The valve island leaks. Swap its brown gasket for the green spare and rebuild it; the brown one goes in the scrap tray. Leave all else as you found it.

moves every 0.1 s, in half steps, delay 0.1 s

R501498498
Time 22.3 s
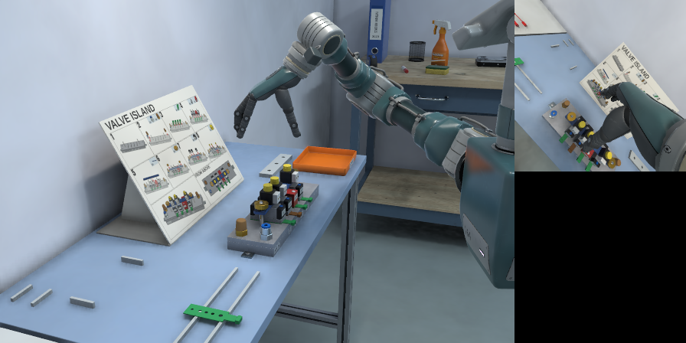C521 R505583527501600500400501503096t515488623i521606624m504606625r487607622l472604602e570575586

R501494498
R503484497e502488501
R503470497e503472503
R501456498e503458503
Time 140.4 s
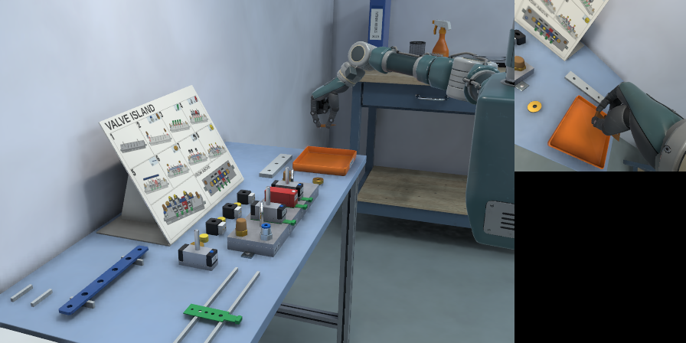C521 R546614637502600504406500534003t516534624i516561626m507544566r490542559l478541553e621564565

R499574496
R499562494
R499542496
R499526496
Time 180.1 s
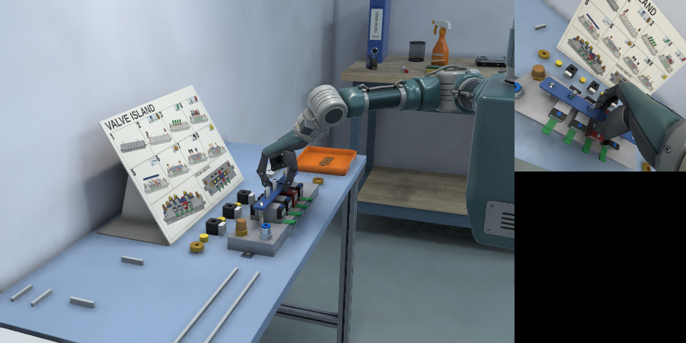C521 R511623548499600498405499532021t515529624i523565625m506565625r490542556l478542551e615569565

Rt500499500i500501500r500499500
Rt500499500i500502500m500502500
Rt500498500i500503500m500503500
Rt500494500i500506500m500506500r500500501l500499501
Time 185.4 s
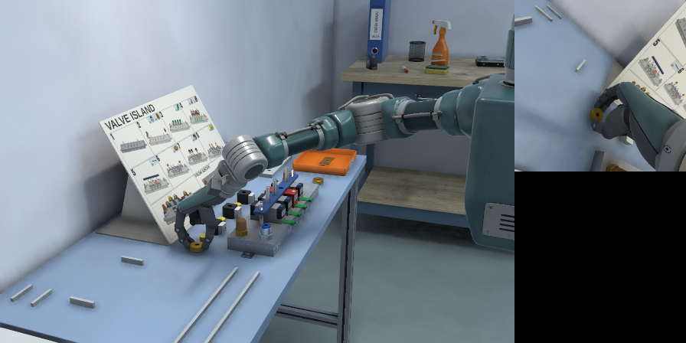C521 R468639509500600500406500534022t515528624i524566625m507565625r490540560l479539554e562581545

R511478503
R522454507r500501498l500501498
R535430509e526464528
R545414513e534454535
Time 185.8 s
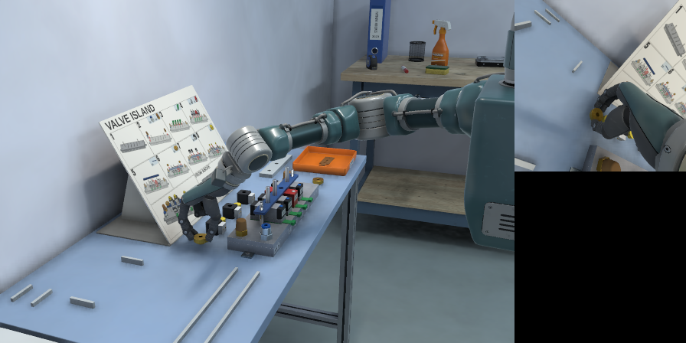C521 R472631511500600500406500534022t515528624i524566625m507565625r491540558l479540552e565577548

R557412520r499501499l500501499e545458538
R568422524e556466539
R580436529e569468542
R589452531r500502499l500501499
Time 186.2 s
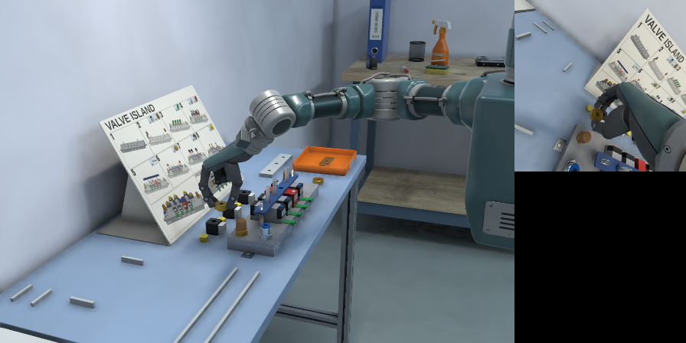C521 R487613517499600500406499534022t515528624i524566625m507565625r490541557l478541551e576569556

R587474531
R577496528
R554514517
R531518508
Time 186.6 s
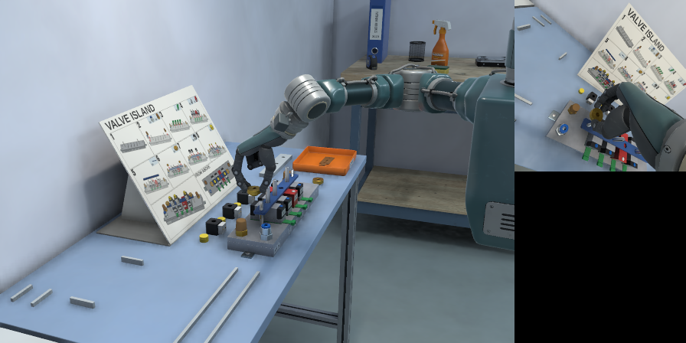C521 R500612522499600500406499534022t515528624i524566625m507565625r490543556l478542551e592568562

R513512501
hold
hold
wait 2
R500506500
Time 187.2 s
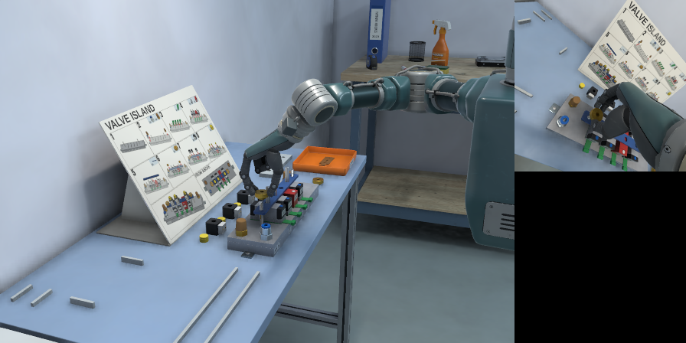C521 R502614522500600500406500534022t515528624i524566625m507565625r490543556l478542551e593568563

R500512500
R500514498
R500510498
R499508496
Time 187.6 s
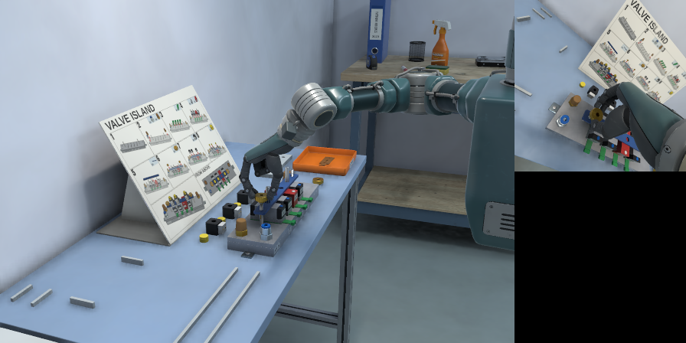C521 R502617523500600500406500534022t515528624i524566625m507565625r490543556l478542551e593570563

R501508498
hold
hold
hold
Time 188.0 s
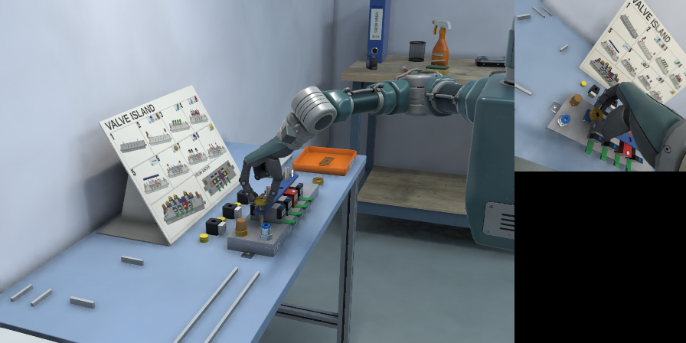C521 R502618523500600500406500534022t515528624i524566625m507565625r490543556l478542551e593570563

R501506498
R500512498t501510498i499495499m499495498
R500510498t500503500i500498500m500498500
R501504498t500499500i500501500m500501500
Rt500499500m501502500
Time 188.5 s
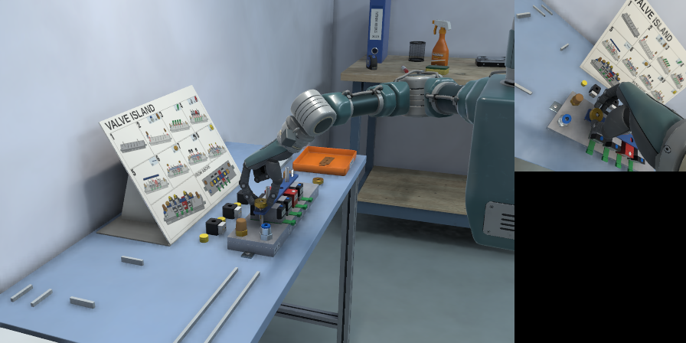C521 R501619523500600500406500534023t515527624i524566625m506566625r490543556l478542551e593571562

Rt500499500i500502500m500502500
Rt500498500i500502500m500503500
Rt500494500i500506500m500506500r500499501l500499501
Rt500493500i500507500m500507500r500497503
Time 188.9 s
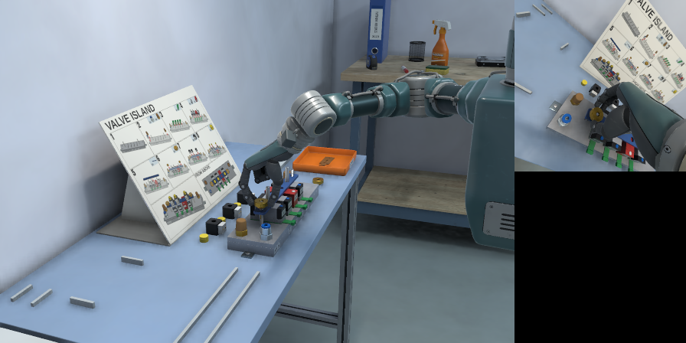C521 R502620523500600500406500534028t515525624i524569625m507569625r490543556l478542551e593571562

Rr500498506l500499504
Rt500497500r500499504l501497505
Rr500500503l501499506
Rt500499500r500500502
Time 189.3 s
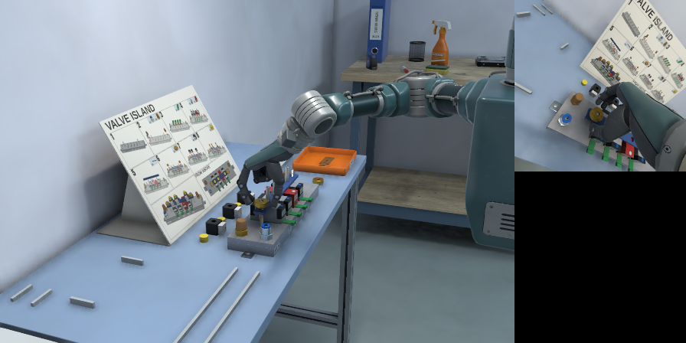C521 R502620523500600500406500534041t515519624i524575625m507575625r490540561l478539555e593571562

Rr500500502l500501503
R498498499r500500502l500500502
R488498501r500500502
R480498501r500500502
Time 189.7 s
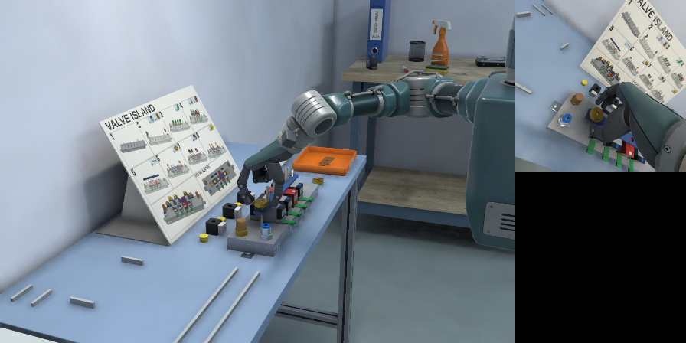C521 R501620523500600500406500534041t515519624i524575625m507575625r490540564l478539559e593571562

R470500489r500500502e471494493
R465500478e462496489
R459498486
R458498505t502507500
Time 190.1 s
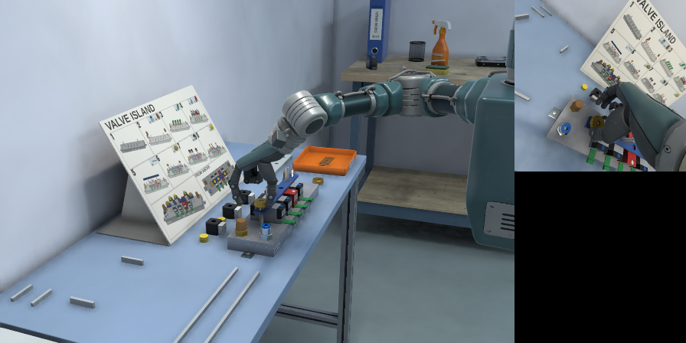C521 R495620521500600500406500534048t514512625i524575625m507575625r490540566l478539559e586571560

R468498527t500509500
R486498541t498509499
R511500543t496506499
R531500533t495503499
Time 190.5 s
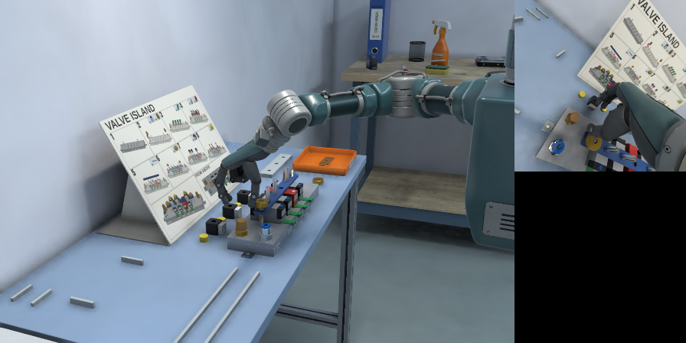C521 R490620527500600500406500534038t517522624i524575625m507575625r490540566l478539559e587571560

R542500510t498498500
R540498488t499496501
R531500467t500493501
R516500457t502494501
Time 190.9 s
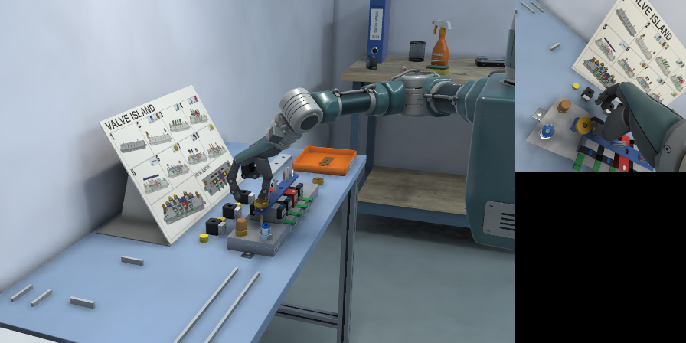C521 R498620528500600500406500534038t511522624i524575625m507575625r490540566l478539559e593571562

R492502454t504494501
R472500462t507497501
R458500480t507501500
R455498503t506506500e471494491
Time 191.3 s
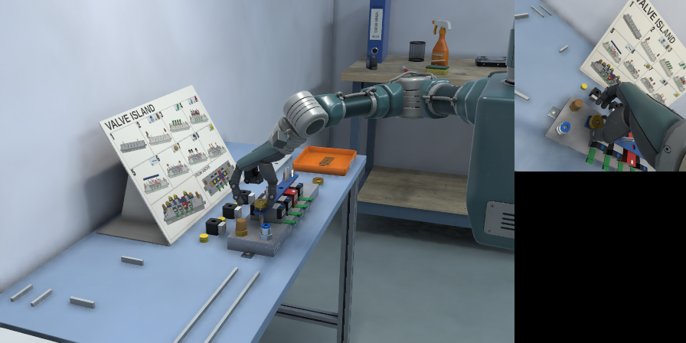C521 R494620521500600500406500534050t515510625i524575625m507575625r490540566l478539559e586572560

R468498527t503509499
R486498541t500508499
R510498541t497505499
R530500529t495502500
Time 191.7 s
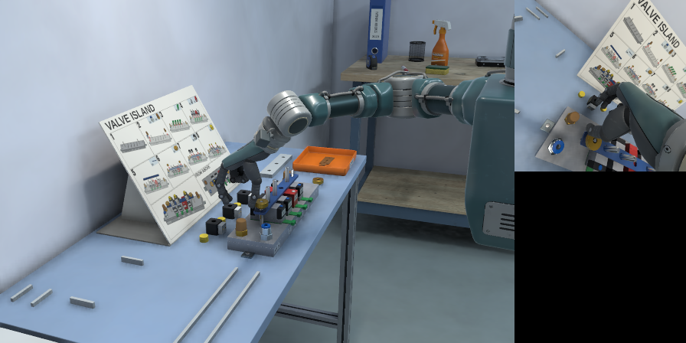C521 R490620527500600500406500534038t520522624i524575625m507575625r490540566l478539559e587571560

R542500510t494498500
R545502490t494495501
R533502469t496492501
R517502454t499490502
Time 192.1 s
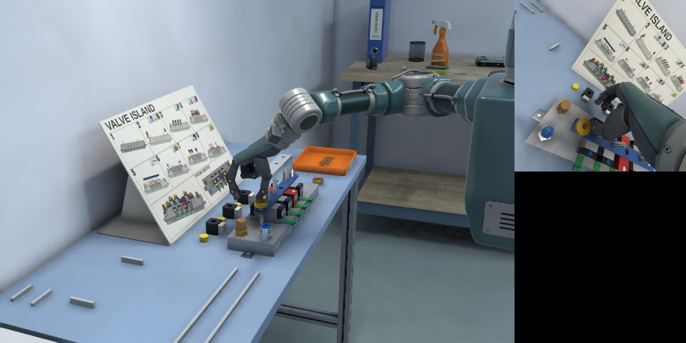C521 R497620529500600500406500534035t513525623i524575625m507575625r490540566l478539559e593571562

R492500453t502491501
R473500459t506495501
R460500479t508500501
R455498501t508505500e471496491
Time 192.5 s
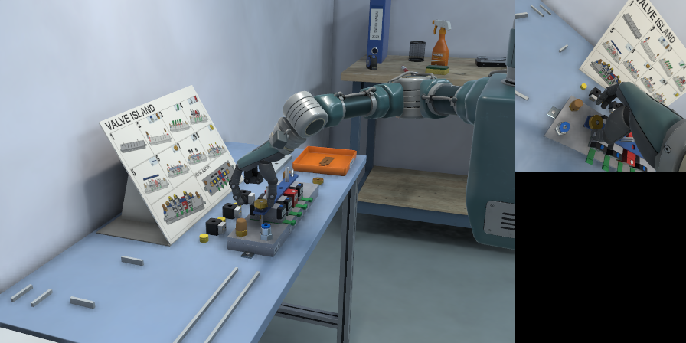C521 R496621521500600500406500534051t511509625i524575625m507575625r490540566l478539559e586572560

R467498525t505509500
R485498539t501512499
R509498541t497510499
R527500534t493507499
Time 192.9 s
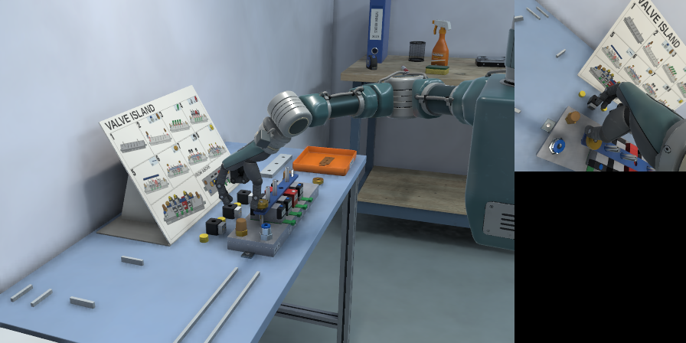C521 R490620526500600500406500534041t523518624i524575625m507575625r490540566l478539559e586571560

R543502514t492501500
R545502490t493497501
R533502469t495493501
R517502454t498491501
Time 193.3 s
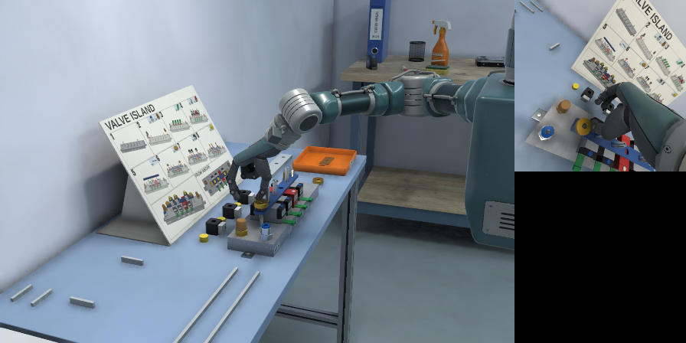C521 R497620529500600500406500534033t513526623i524575625m507575625r490540566l478539559e593571562

R494502452t501491501
R473500458t506493501
R459498478t509499501e460498488
R455498501t510505501
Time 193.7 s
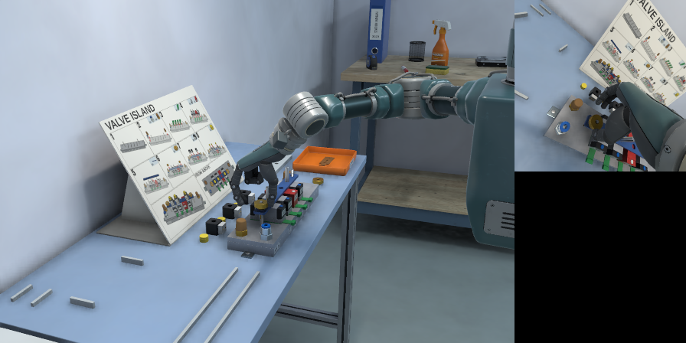C521 R495621521500600500406500534052t512508624i524575625m507575625r490540566l478539559e586572560

R465498525t506510500
R485500539t501512500
R509498541t498511500
R529500534t494506500
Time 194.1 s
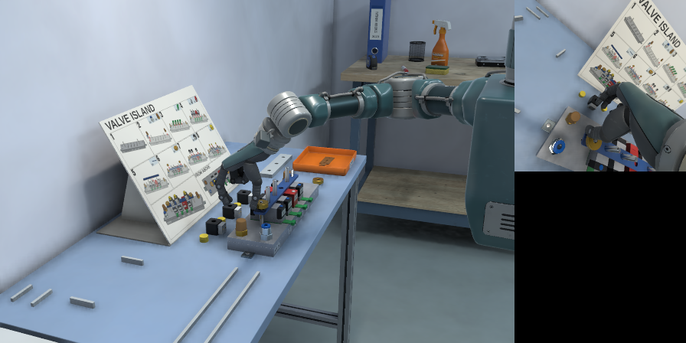C521 R490621526500600500406500534041t522519625i524575625m507575625r490540566l478539559e586571560

R543500514t493501500
R545502490t493497500
R533502469t495493500
R521502455t498491501
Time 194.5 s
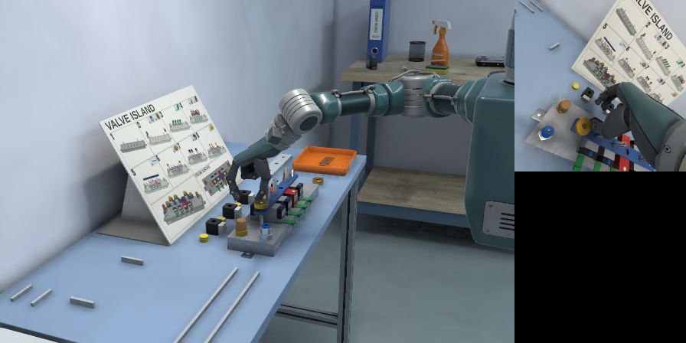C521 R497621529500600500406500534032t513527623i524575625m507575625r490540566l478539559e593571562

R519500460t502490501
R522498472t506493501
R515498486t506497500
Rt502500500
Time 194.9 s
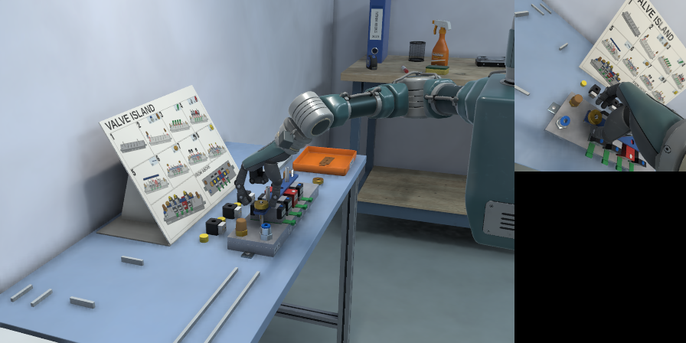C521 R501620523500600500406500534043t513517624i524575625m507575625r490540566l478539559e593572562

Rt501502500
hold
hold
hold
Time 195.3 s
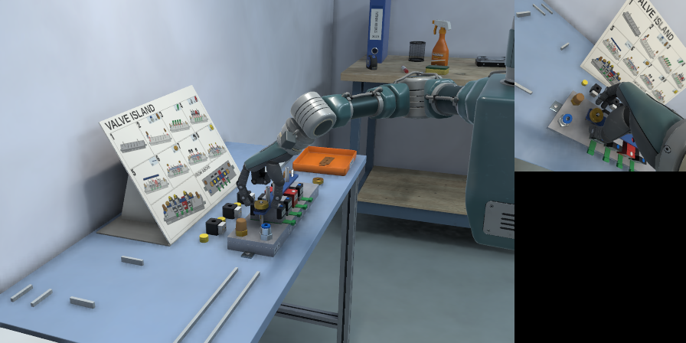C521 R501621522500600500406500534042t515518624i524575625m507575625r490540566l478539559e593572562

R490500502e494492500
R478502504
R469502492
R467502477
R461500485t502505500
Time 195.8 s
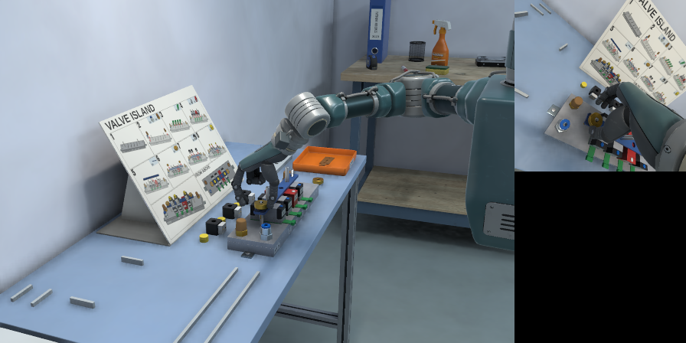C521 R496621522500600500406500534048t513512625i524575625m507575625r490540566l478539559e588571561

R457498501t502508500
R466498503t500510499
R479496497t498509499
R492480492t499502500
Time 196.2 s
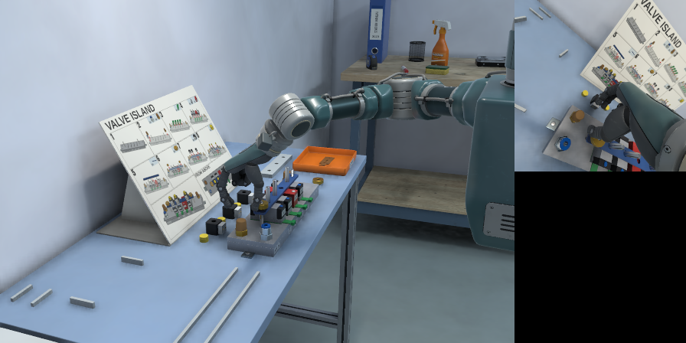C521 R489621521500600500406500534039t516521624i524575625m507575625r490540566l478539559e582572559

R500462494t499498500
R503468495
Rt500498500
hold
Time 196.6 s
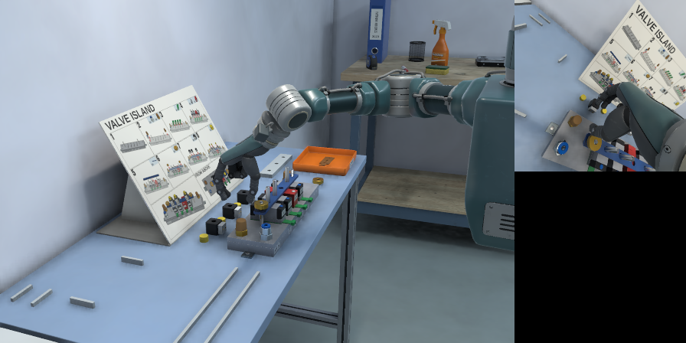C521 R489616521500600500406500534041t515519624i524575625m507575625r490540566l478539559e582570559

hold
hold
hold
R509482510
R520464528
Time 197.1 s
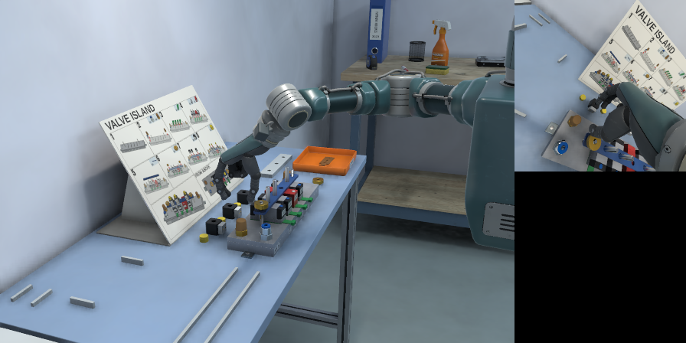C521 R490615521500600500406500534041t515518624i524575625m507575625r490540566l478539559e583570559

R534450551
R544452567e568470524
R552468582
R556484589
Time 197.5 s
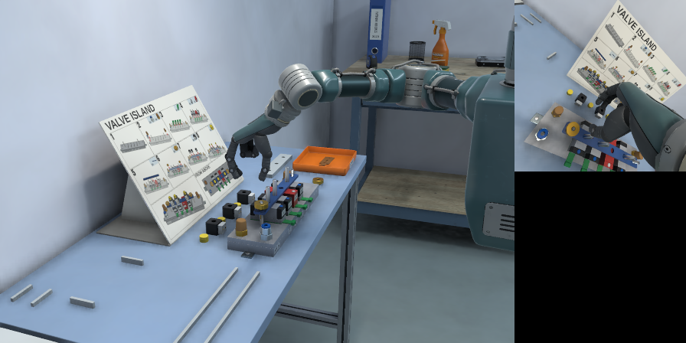C521 R499606538500600500406500534041t515518624i524575625m507575625r490540566l478539559e596564564

R556496591
R556500591
R556500591
R556500591
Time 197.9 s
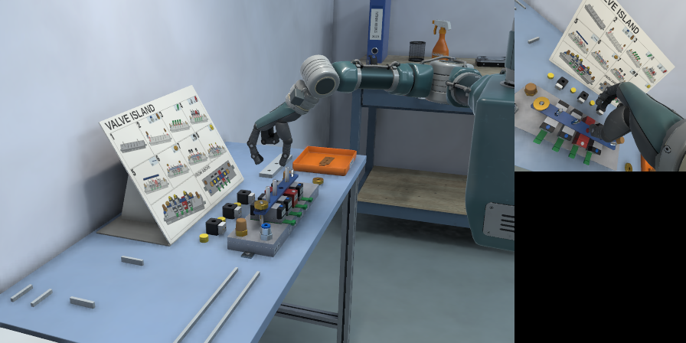C521 R511606557500600500406500534041t515518624i524575625m507575625r490540566l478539559e614564566

R556506589e569492497
R554516589e563492494
R553526585e558494493
R553534585
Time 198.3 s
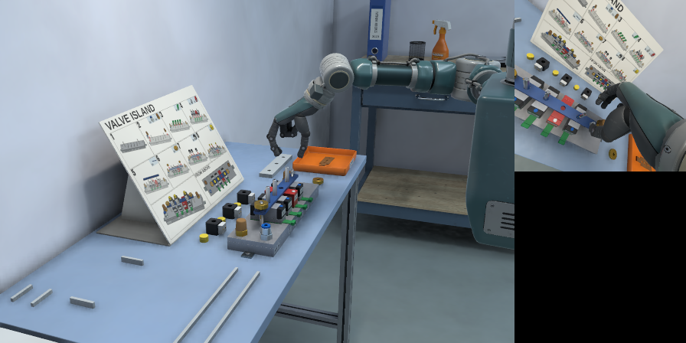C521 R522610576500600500406500534041t515518624i524575625m507575625r490540566l478539559e627562565

R553538584
R553540584
R550544580
R547550579
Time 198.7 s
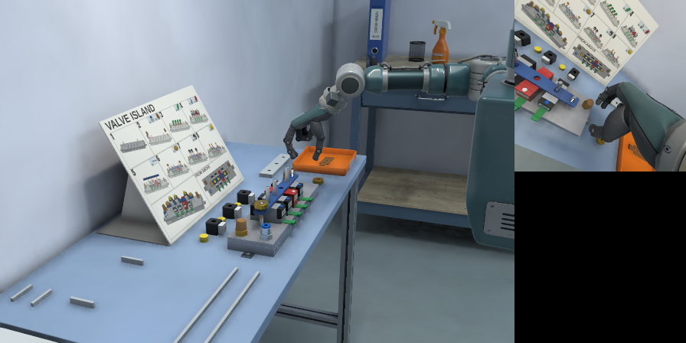C521 R532618592500600500406500534041t515518624i524575625m507575625r490540566l478539559e634563563

R542554568
R537552556
R526540539
R516524523
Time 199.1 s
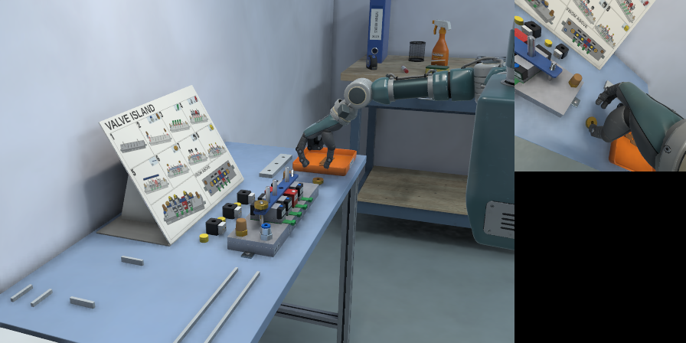C521 R539629604500600500406500534041t515518624i524575625m507575625r490540566l478539559e636564563

R506510507
R502502500
hold
hold
hold
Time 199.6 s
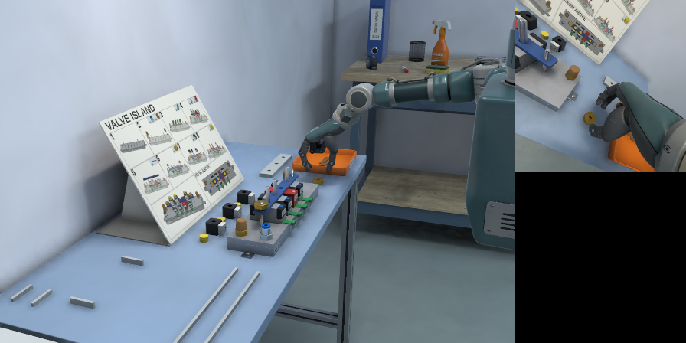C521 R540630606500600500406500534041t515518624i524575625m507575625r490540566l478539559e636564563

R501518498
R501536498t500503500i500497500m500497500
R501544498t500505500i500495500m500495500
R500534498i500495500m500495500
